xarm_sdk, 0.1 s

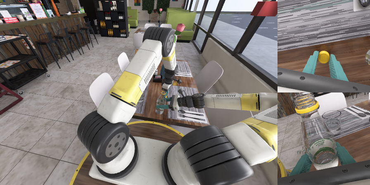R 492 -29 88, 17 87 -47, 98 -19 0, 59. L 640 -81 41, 0 0 -100, -92 39 0, 30. Camera -52 15 660, 74 15 -66, 20 -98 0
right.set_servo_cartesian([491.7, -29.5, 87.6, 179.7, -62.1, 79.0])
right.set_gripper_position(452)
left.set_servo_cartesian([640.4, -80.8, 41.5, 180.0, 0.0, -113.2])
left.set_gripper_position(234)

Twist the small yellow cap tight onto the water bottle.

right.set_servo_cartesian([492.1, -30.2, 86.6, 179.5, -62.0, 79.1])
right.set_gripper_position(433)
left.set_servo_cartesian([640.2, -80.8, 82.6, 179.9, 0.1, -112.7])
left.set_gripper_position(0)
